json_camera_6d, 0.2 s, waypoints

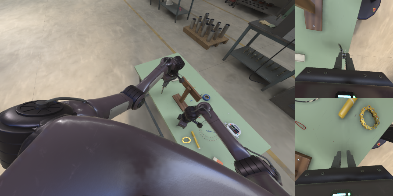R 254 197 757, -2 51 86, -53 72 -44, 17. L 136 -100 762, -22 52 83, -84 33 -42, 9. Base. Camera 789, 0 -51 -86
{"right": {"position": [0.254, 0.197, 0.757], "rotation": [0.846, 0.466, -0.259, -0.533, 0.724, -0.438], "gripper": 0.017}, "left": {"position": [0.136, -0.100, 0.762], "rotation": [0.492, 0.790, -0.365, -0.844, 0.329, -0.425], "gripper": 0.009}, "base": [0.000, 0.000, 0.000]}

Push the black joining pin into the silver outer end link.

{"right": {"position": [0.252, 0.197, 0.756], "rotation": [0.613, 0.682, -0.399, -0.790, 0.528, -0.310], "gripper": 0.017}, "left": {"position": [0.136, -0.100, 0.761], "rotation": [0.492, 0.790, -0.365, -0.843, 0.329, -0.425], "gripper": 0.000}, "base": [0.000, 0.000, 0.000]}
